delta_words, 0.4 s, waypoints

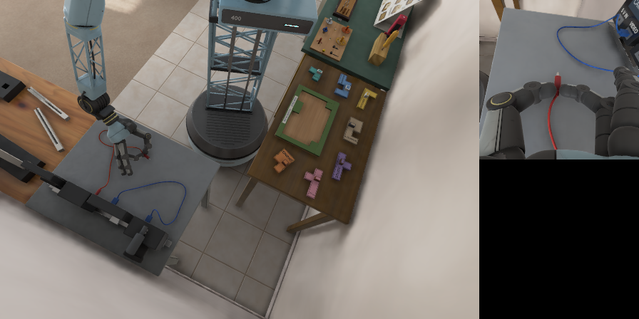R -267 1060 423, 60 62 -52, -56 -15 -82, 4, tips 0 -17 159, 30 100 175, 0 10 160, -30 103 173. Base. Camera 1113, 12 92 37, 99 -13 0

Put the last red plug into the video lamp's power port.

R up 3 tipaway 0 close 4t500518488i500500500m500475483r500491504
